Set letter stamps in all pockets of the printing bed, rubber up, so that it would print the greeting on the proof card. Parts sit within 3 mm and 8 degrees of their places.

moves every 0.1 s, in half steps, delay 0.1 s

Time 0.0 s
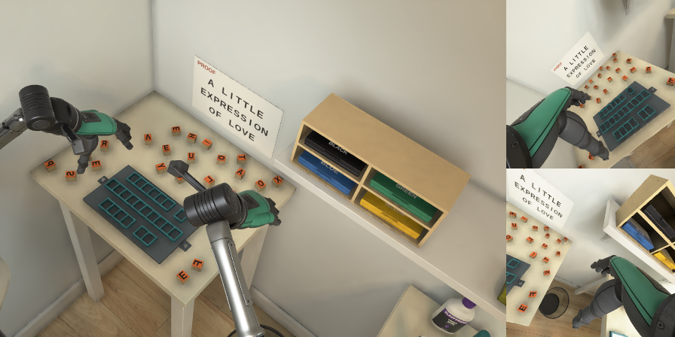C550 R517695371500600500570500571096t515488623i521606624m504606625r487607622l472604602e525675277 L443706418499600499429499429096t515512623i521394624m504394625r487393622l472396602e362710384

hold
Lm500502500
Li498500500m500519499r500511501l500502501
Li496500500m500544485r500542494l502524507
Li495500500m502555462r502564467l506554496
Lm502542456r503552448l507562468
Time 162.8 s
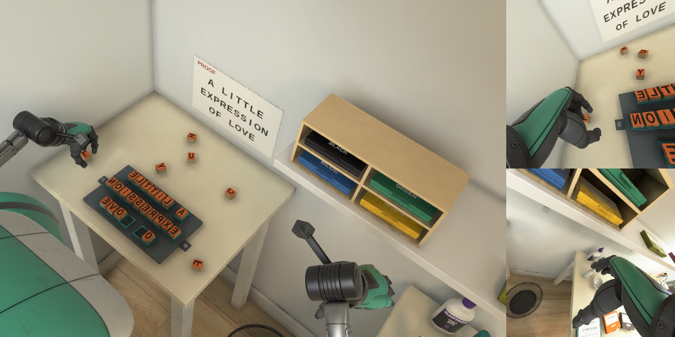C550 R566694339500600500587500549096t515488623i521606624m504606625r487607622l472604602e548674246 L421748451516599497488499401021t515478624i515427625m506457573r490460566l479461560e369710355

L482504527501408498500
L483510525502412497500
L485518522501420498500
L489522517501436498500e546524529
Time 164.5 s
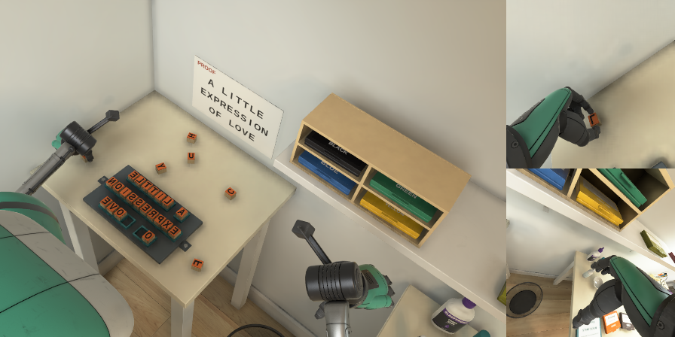C550 R566695339500600500587500549096t515488623i521606624m504606625r487607622l472604602e548674246 L416757459514598514572500430013t515473624i515433625m506457573r490460566l479461560e385722361

Li500504500
Lt500500501i500499500
Lt500497499i500504499r500500499
L500494500t501491497i501509497m500500498r500500497l500500498
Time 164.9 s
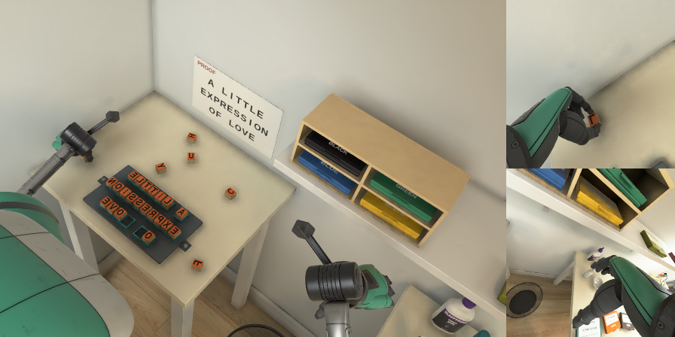C550 R566695339500600500587500549096t515488623i521606624m504606625r487607622l472604602e548674246 L416757459514598514572500430011t515472625i516434625m506457574r490460566l479461560e385722361

L500486500t501487496i502514496m500500497
L500474500m500500497r500500497l501500497
L500468500500502500500t501488497m500500497r500500497
L502464497500510500500m500500497r500500497l501499497
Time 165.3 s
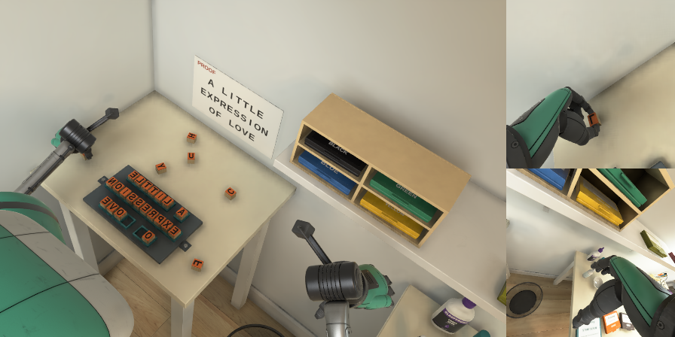C550 R566695339500600500587500549096t515488623i521606624m504606625r487607622l472604602e548674246 L416753459514598514571500430009t515470624i516437625m506457570r490460562l479461557e385721361

L506466492500520500500m500500497r500500497e477486494
L510468485500540500500m500500497r500500497l500500498e464482483
L513474480500560500500m500500497l500500498e454478471
L520484475501576498500m500500497r500499497l500500498e450472464
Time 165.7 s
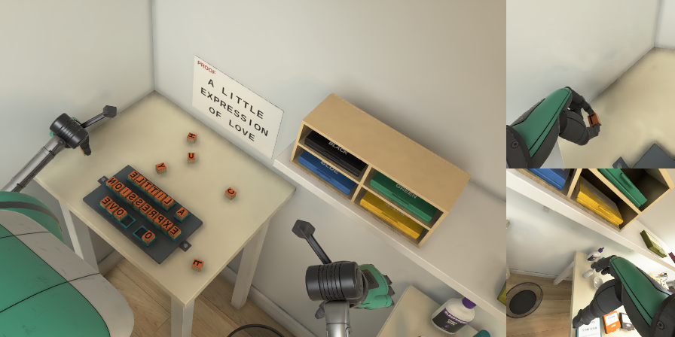C550 R566695339500600500587500549096t515488623i521606624m504606625r487607622l472604602e548675246 L418747456517598509550499414009t515470624i516436625m506457566r491460559l479461554e379718358

L525492471501586498500
L524498468499590497500m500499498l500499498
L524502468498592499500
L526500469500592500500r499499499
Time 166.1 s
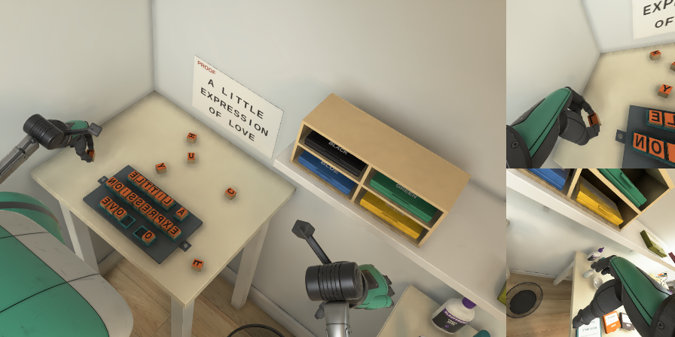C550 R566695339500600500587500549096t515488623i521606624m504606625r487607622l472604602e548674246 L423746450519598497490499401009t515470624i516436625m506456564r491459557l479460552e369710354

L527500470501592498500
L527500470499592497500m500499499r499499499l500499500
L527500470499592497500
L529500469498592499500
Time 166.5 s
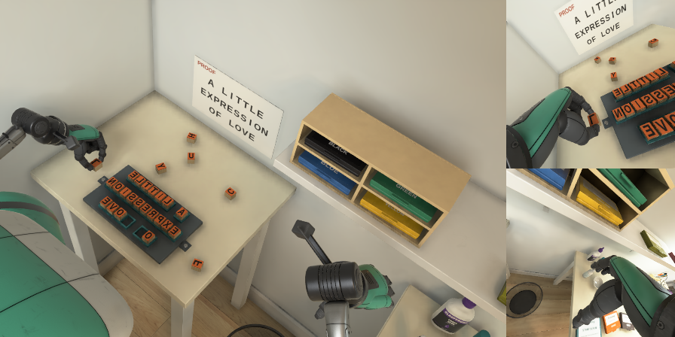C550 R566695339500600500587500549096t515488623i521606624m504606625r487607622l472604602e548674246 L428746443514598486431499427010t515470624i516436625m506455563r490458556l478459551e365703360

L529500469498592499500
L529498469498592499500
L530500467498592499500
L528498466498592499500
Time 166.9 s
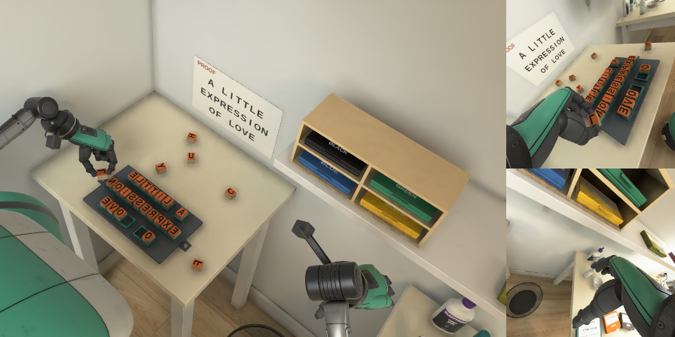C550 R566695339500600500587500549096t515488623i521606624m504606625r487607622l472604602e548674246 L434746436503598479401499484010t515470624i516436625m506455563r490458556l478459551e369699372

L528498466500592500500
L529500464500592500500
L529500464500592500500
L529498464498592499500e542458567
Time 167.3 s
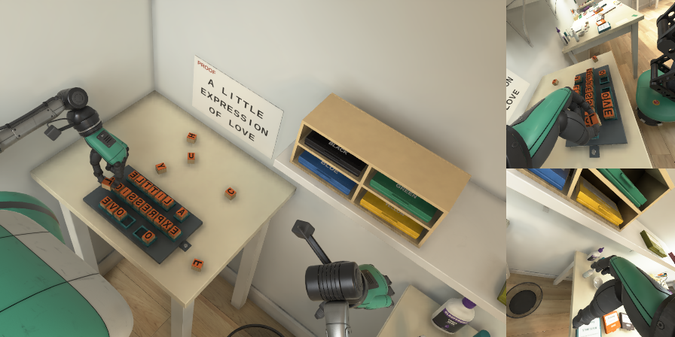C550 R566695339500600500587500549096t515488623i521606624m504606625r487607622l472604602e548674246 L439746429489598482412499548010t515470624i516436625m506455563r490458556l478459551e376694386

L527498463498592499500e544452564
L527500463500590500500e546446560
L527498463500590500500e550442555
L525500464500586500500e551446549
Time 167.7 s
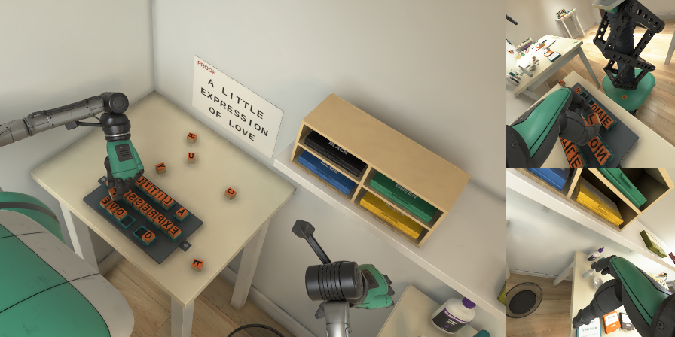C550 R566695339500600500587500549096t515488623i521606624m504606625r487607622l472604602e548675246 L445746422480598492460500592010t515470624i516436625m506455563r490458556l478459551e386683398

L524498465498582499500e546478531
L521500466498582499500e544514518
L525500464498586499500e543524512
L525502464500584500500e541518511
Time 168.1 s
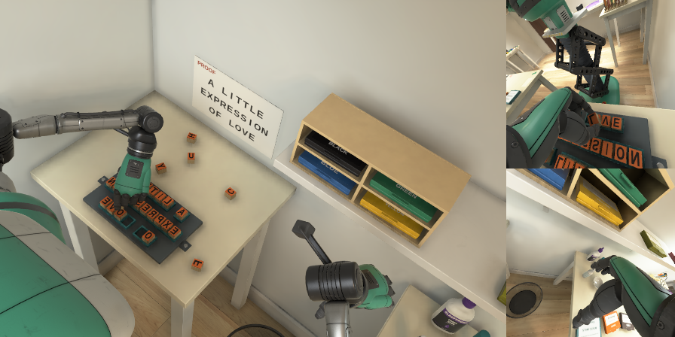C550 R566695339500600500587500549096t515488623i521606624m504606625r487607622l472604602e548675246 L449746415479598504519500598010t515470624i516436625m506455563r490458556l478459551e395682403

L521504469500576500500e537508510
L514508476500556500500e526502508
L508506484500536500500e517498507
L504504491500518500500e509498504
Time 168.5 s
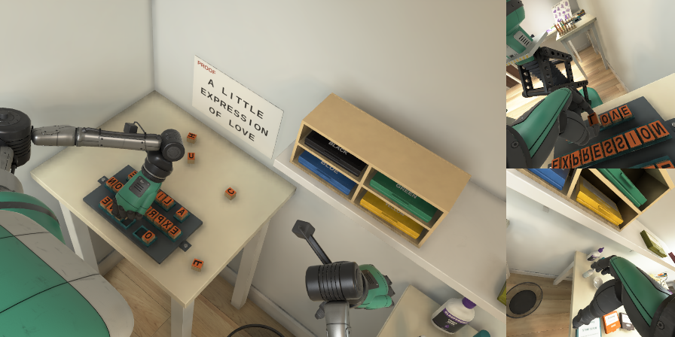C550 R566695339500600500587500549096t515488623i521606624m504606625r487607622l472604602e548674246 L453747410482598512558500581010t515470624i516436625m506455563r490458556l478459551e401683405

hold
hold
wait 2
L500502500500498500500
L498506499500496500500
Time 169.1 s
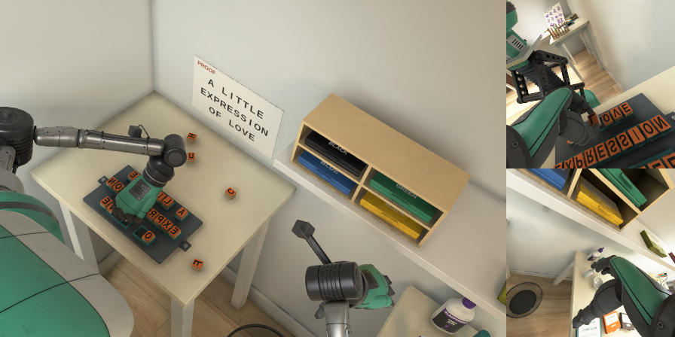C550 R566695339500600500587500549096t515488623i521606624m504606625r487607622l472604602e548674246 L453747410483598513560500580010t515470624i516436625m506455563r490458556l478459551e402683405

L498510499498496499500
L498512499
L501512498500498500500
L501510498
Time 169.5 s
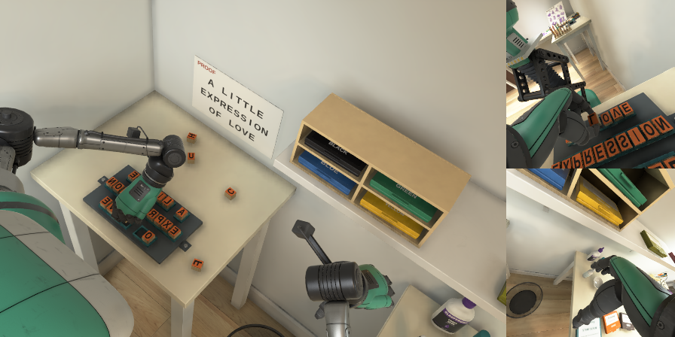C550 R566695339500600500587500549096t515488623i521606624m504606625r487607622l472604602e548674246 L453749410483598512558501581010t515470624i516436625m506455563r490458556l478459551e402683405

L500510500
L498510499
L498510499
L500510500
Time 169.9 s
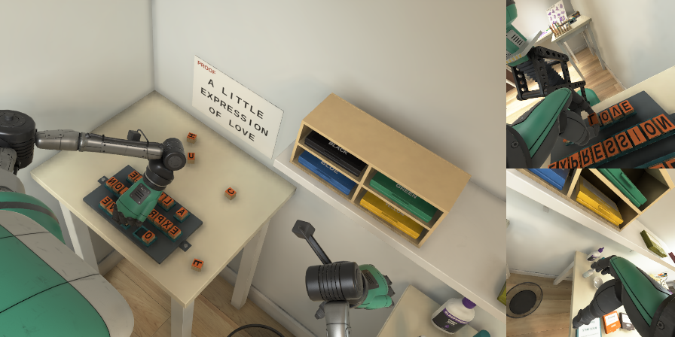C550 R566695339500600500587500549096t515488623i521606624m504606625r487607622l472604602e548674246 L453752410483598512558501582010t515470624i516436625m506455563r490458556l478459551e402685405

L500510500
L500512500
hold
hold
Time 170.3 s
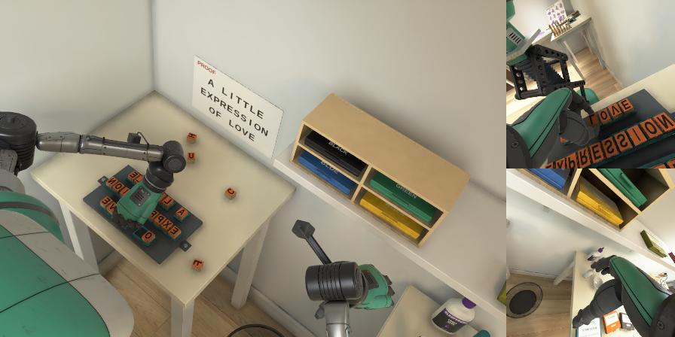C550 R566695339500600500587500549096t515488623i521606624m504606625r487607622l472604602e548674246 L453754410482598512558501582010t515470624i516437625m506455563r490458556l478459551e402686405

hold
hold
L500500500t502489497i501511497r500499500
L500502500t501495499i500505499
Lt500501500i501500500r500501500
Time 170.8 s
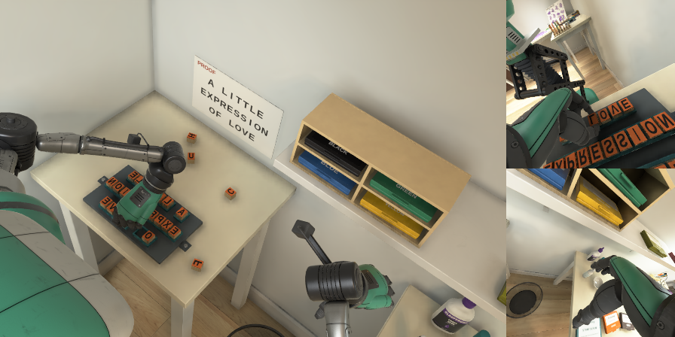C550 R566695339500600500587500549096t515488623i521606624m504606625r487607622l472604602e548674246 L453754410482598512558501582010t515470624i516436625m506455563r490458556l478459551e402686405

Li501499500r500501500
L500494500t499502500i500498500
L500486500t500502500i500498500
L500476500t500504500i500496500
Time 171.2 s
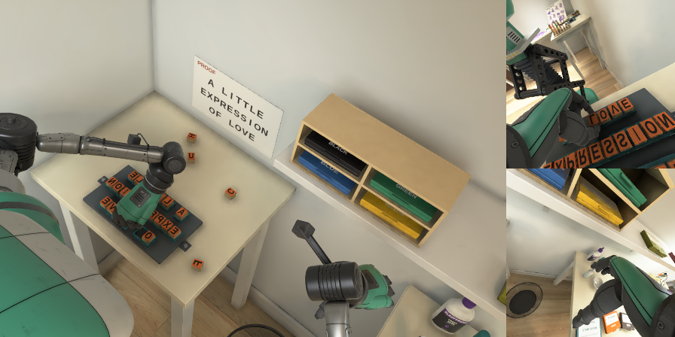C550 R566695339500600500587500549096t515488623i521606624m504606625r487607622l472604602e548674246 L453754410483598512558501581013t515473624i516434625m506455563r490458556l478459551e402685405

L501472498t500505500i499495500m500501505r500501504l500501501
L505472496498492499500m500502507l500502505
L516478491497480498500t500503500i499497500m500502507r500501507l500501504
L532488485496460492500m500500506
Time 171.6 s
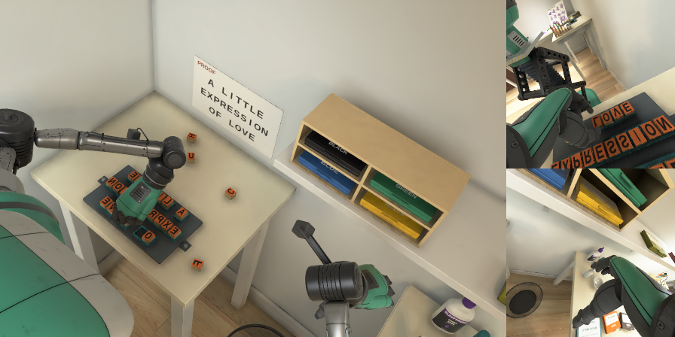C550 R566695339500600500587500549096t515488623i521606624m504606625r487607622l472604602e548674246 L454748409483598510555501584019t515477624i515429625m506456568r490460560l478460554e402683405

L547496476495442489500m500500505r500500504l501500502
L557498469496426485500m500500502r500500502
L566500463498416482500m500500502r500500502l500500502
L570498461500412478500l500500502
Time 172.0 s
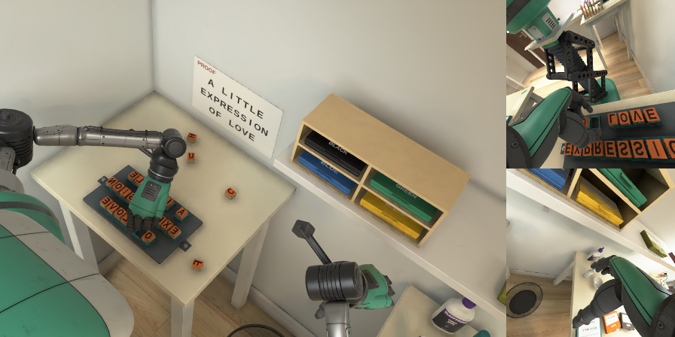C550 R566695339500600500587500549096t515488623i521606624m504606625r487607622l472604602e548674246 L462748404487599503522500598021t515478624i515428625m506457573r490460565l479460557e401683405

L570500461502410479500
L570498458506410480500
L570500458508412481500l501500501
L563502460510420482500
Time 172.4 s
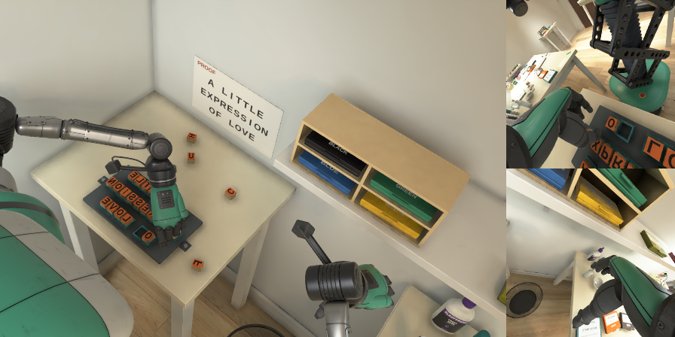C550 R566695339500600500587500549096t515488623i521606624m504606625r487607622l472604602e548674246 L477748396499600501460499592021t515478624i515428625m506457574r490460566l478460559e394673405

L555506465512430486500l500501501
L550506469511438488500
L547510469510446490500
L545512470508450491500
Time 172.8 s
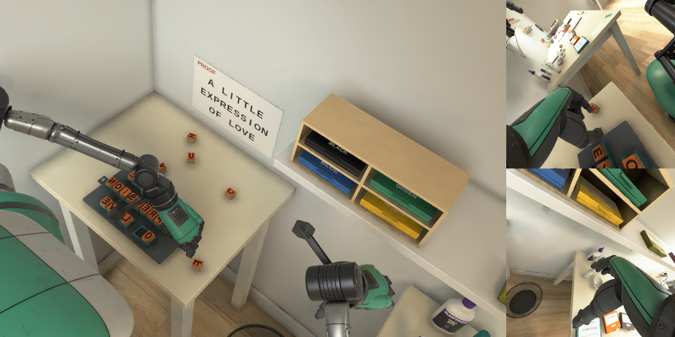C550 R566695339500600500587500549096t515488623i521606624m504606625r487607622l472604602e548674246 L489749390505599511420497560021t515478624i515428625m506457574r490460566l478461560e393666405

L540516474510456492500
L532516481509464494500e510564492
L521516487505476496500e510548492
hold
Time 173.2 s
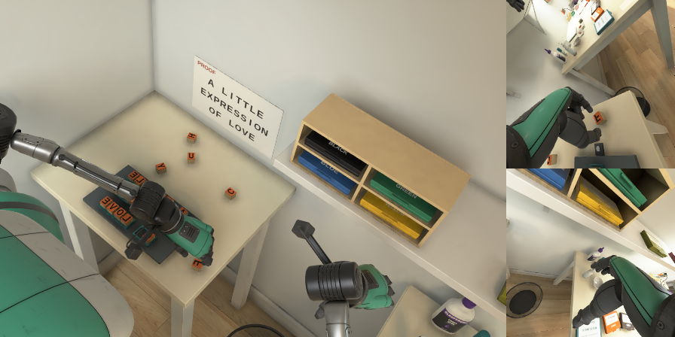C550 R566695339500600500587500549096t515488623i521606624m504606625r487607622l472604602e548675246 L498752385505598519405499530021t515478624i515428625m506457574r490460566l478461560e395681403

L501502498503498499500
hold
hold
L500500500
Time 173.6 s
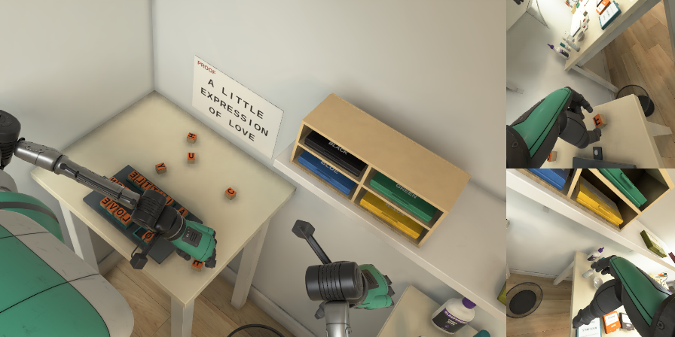C550 R566694339500600500587500549096t515488623i521606624m504606625r487607622l472604602e548674246 L498753384505598520404499528021t515478624i515428625m506457574r490460566l478461560e395682403

L500504500t500496500i500504500
L500510500
L500514500i500504500
L500516500t500497500i500504500
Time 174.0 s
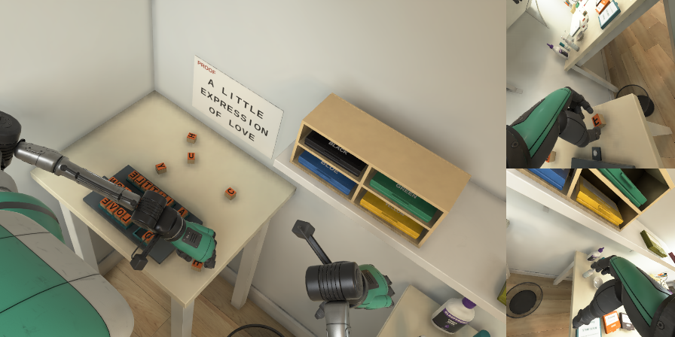C550 R566695339500600500587500549096t515488623i521606624m504606625r487607622l472604602e548674246 L498754384505598520404499528016t515475624i515431625m506457574r490460566l478461560e395683403

L500516500t500497500i500504500
L500512500i500504500
Lt500497500i500505500
Lt500497500i500505500
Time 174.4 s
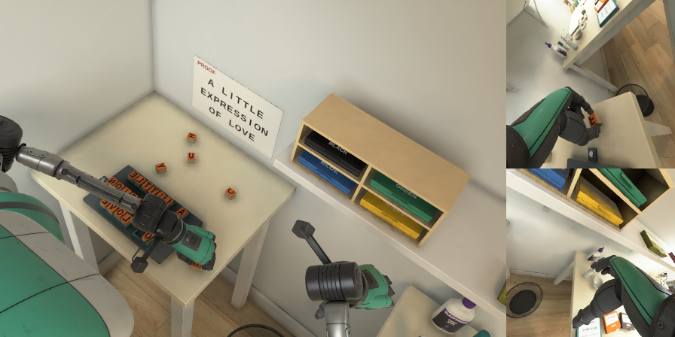C550 R566695339500600500587500549096t515488623i521606624m504606625r487607622l472604602e548674246 L498757385505598520404499528012t515473624i515435626m506457574r490460566l478461560e395685402

Lt500501500i500501500
Lt501495499i501505498m500500499r500500499l501500499
L500498500t501489497i502510496m500500497r500500497l501500497
L500492500t501485496i502513496
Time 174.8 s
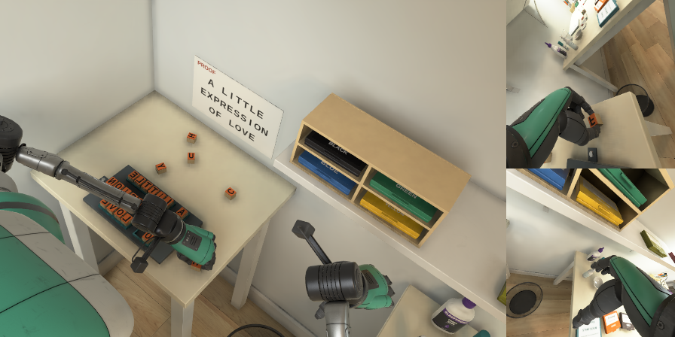C550 R566695339500600500587500549096t515488623i521606624m504606625r487607622l472604602e548674246 L498757385505598520404499528010t515472624i516437625m506457573r490460565l479461559e395685402

L500482500m500500497r500500497
L500472500m500500497r500500497l501499497
L497466501500504500500m500500497
L491464503500512500500m500500497r500500497
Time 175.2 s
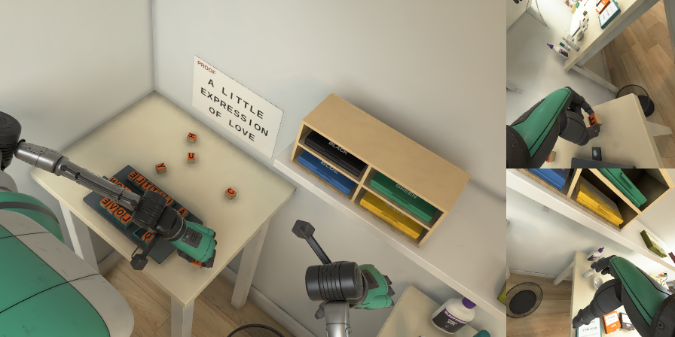C550 R566695339500600500587500549096t515488623i521606624m504606625r487607622l472604602e548674246 L498753385505598520404499528009t515471624i516437625m507456570r490460562l479461555e395683403

L480468508500526500500m500500497r500499497l500500498
L469474513499544502500
L462480520499554502500m500500497r500499497l500500498
L461488522498556499500
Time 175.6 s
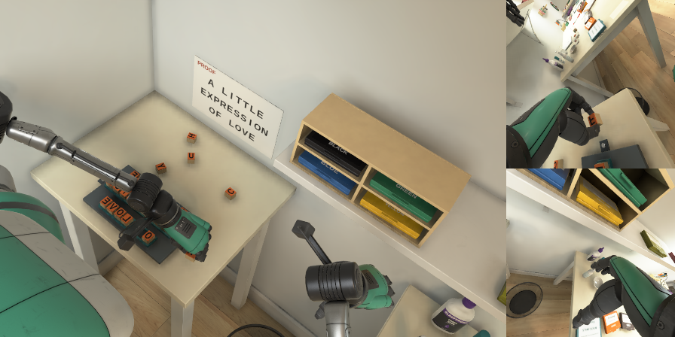C550 R566695339500600500587500549096t515488623i521606624m504606625r487607622l472604602e548674246 L493747387510598518416498554009t515471624i516437625m507456566r490459558l479460553e393666405

L461496522498558499500
L458500522500560500500m500499498r500499499l500499499
L453500526500572500500
L447498529498584499500
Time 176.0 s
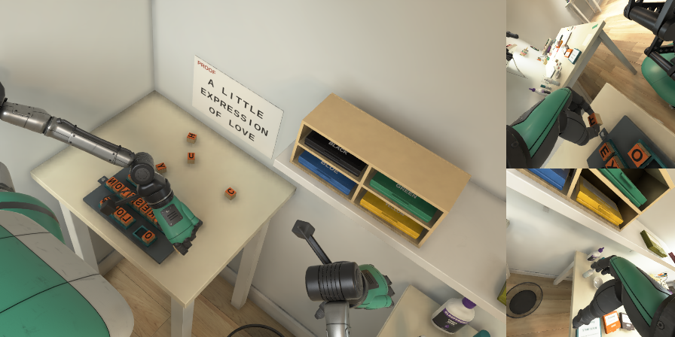C550 R566695339500600500587500549096t515488623i521606624m504606625r487607622l472604602e548674246 L486746391516598513441499580010t515471624i516437625m507456564r490459557l479460552e392660405

L441500530497590501500t502487497r499499499l500499499
L440500532499592502500
L440500532499592502500
L443500531499590502500
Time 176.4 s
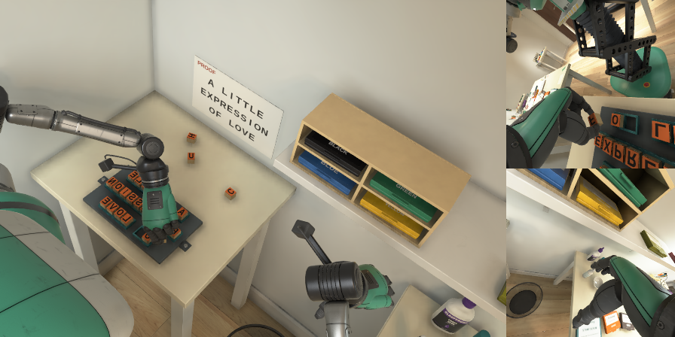C550 R566695339500600500587500549096t515488623i521606624m504606625r487607622l472604602e548674246 L474746397521598500500500600010t516471624i516437625m507455563r490458556l478459551e393665405

L448506530501582503500
L455508527502572501500
L466508518502552501500
L479506510501532503500
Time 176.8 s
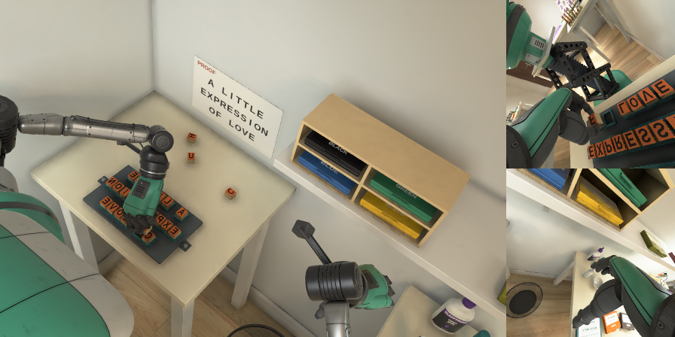C550 R566695339500600500587500549096t515488623i521606624m504606625r487607622l472604602e548674246 L464746402519597488552500585010t516471624i516437625m507455563r490458556l478458551e396675405

L489506505502516504500
L496502502
hold
hold
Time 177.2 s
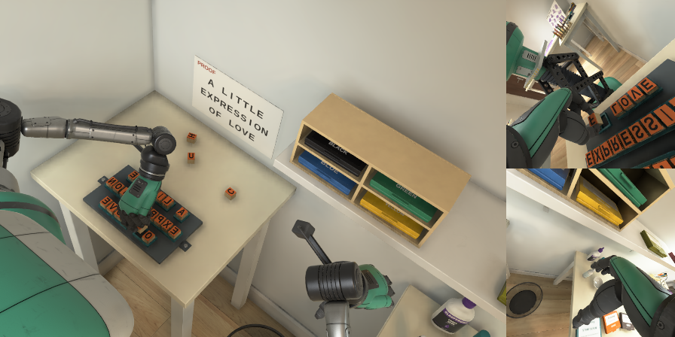C550 R566695339500600500587500549096t515488623i521606624m504606625r487607622l472604602e548674246 L462747403516598487560501580010t516471624i516437625m507455563r490458556l478458551e397677405

L500502500
L498506499500498500500
L498510499
L498510499
L500510500
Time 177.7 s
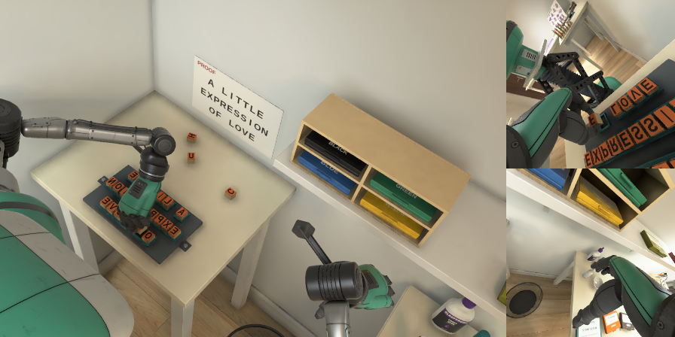C550 R566695339500600500587500549096t515488623i521606624m504606625r487607622l472604602e548674246 L462749403516598487560501580010t516471624i516437625m507455563r490458556l478458551e397678405

L500510500
L500510500
L500510500
L500510500
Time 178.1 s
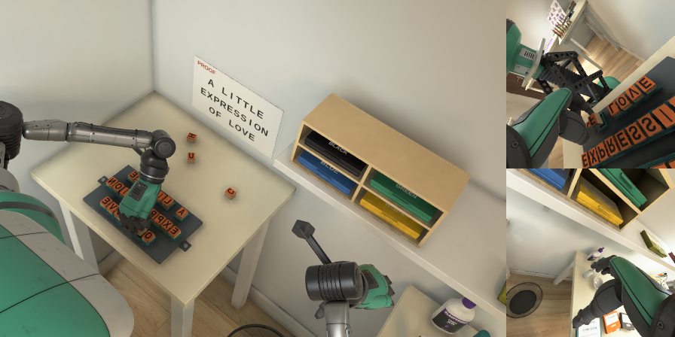C550 R566695339500600500587500549096t515488623i521606624m504606625r487607622l472604602e548674246 L462751403516598487560501580010t516471624i516437625m507455563r490458556l478458551e397679405

L498510499
L498508499
L500508500
L500508500
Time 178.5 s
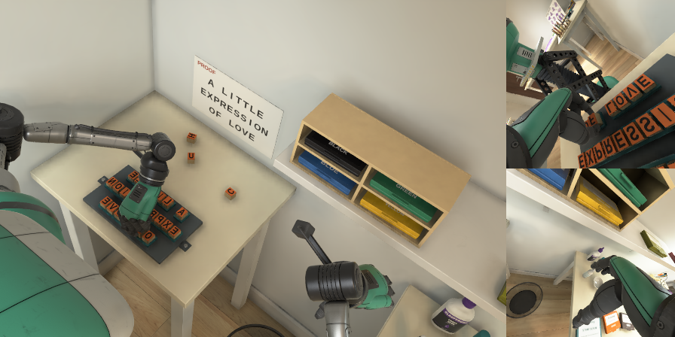C550 R566695339500600500587500549096t515488623i521606624m504606625r487607622l472604602e548674246 L462753403516598487560501580010t516471624i516437625m507455563r490458556l478458551e398680405

hold
hold
hold
Lt501494498i501506498
L501500498t501500500i500501500
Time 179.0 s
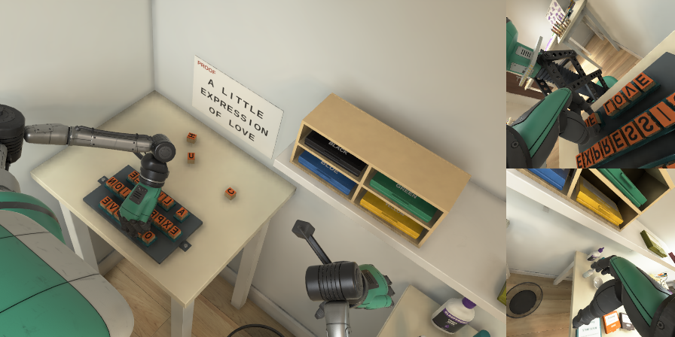C550 R566695339500600500587500549096t515488623i521606624m504606625r487607622l472604602e548674246 L462754403516598487560501580010t516471624i516437625m507455563r490458556l478458551e398681405

Lt500501500i500499500
Lt500501500i500498500
L500494500t500502500i500498500
L500486500t500503500i500497500
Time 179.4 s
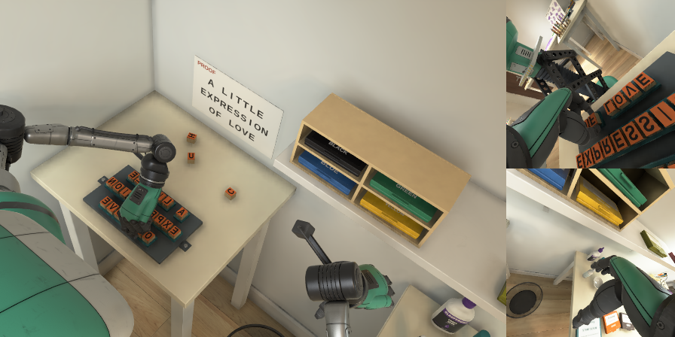C550 R566695339500600500587500549096t515488623i521606624m504606625r487607622l472604602e548674246 L462754403516598487560501580012t516473624i516435625m507455563r490458556l478458551e398681405

L499478502t500508500i500492500m500501504r500500503l500501503
L496470499t499507500m500502507r500501503
L487456498m500502507r500502507l501502506
L473446496502500501500i499498500m500500506r500500504l501501503
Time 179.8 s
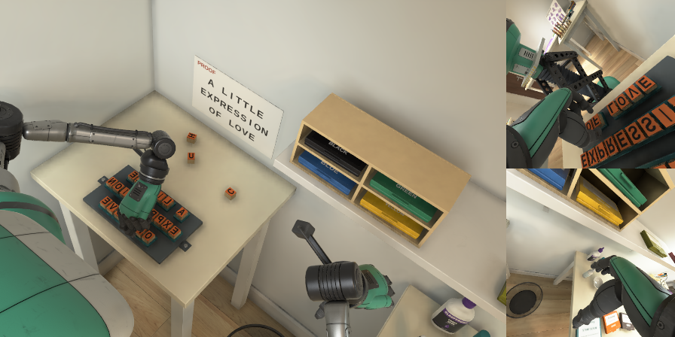C550 R566695339500600500587500549096t515488623i521606624m504606625r487607622l472604602e548674246 L461749403516598487560500580022t515480624i516427625m507457568r490458559l478459553e396675405

L457460495502500504500m500499505r500501503
L445482492502500504500r500500502l500500502
L436490491501500506500i500499500
L431480492503500507500r500500502
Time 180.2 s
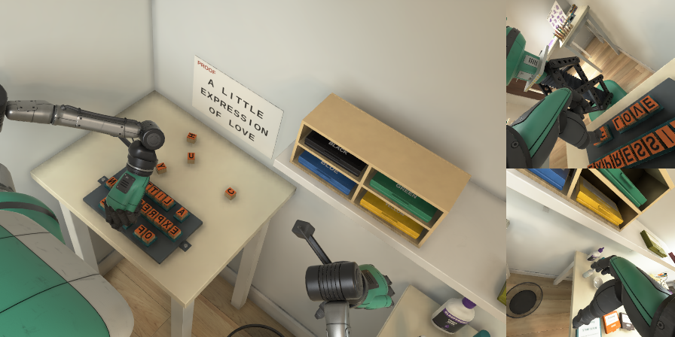C550 R566695339500600500587500549096t515488623i521606624m504606625r487607622l472604602e548674246 L452742402514598489560500580024t515481624i515426625m507457574r490459563l478461557e392657404

L429462491504500505500r500500502l501500502
L429448491504500505500
L433446491r500500502
L440452493501500506500
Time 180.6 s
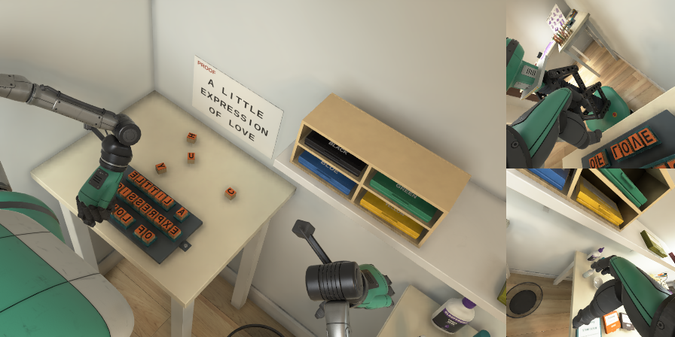C550 R566695339500600500587500549096t515488623i521606624m504606625r487607622l472604602e548674246 L439735400511599492560500580025t515481624i515425625m507456574r490459565l479461559e390639399

L453460495
L465470495502500504500
L479484498501500503500
hold
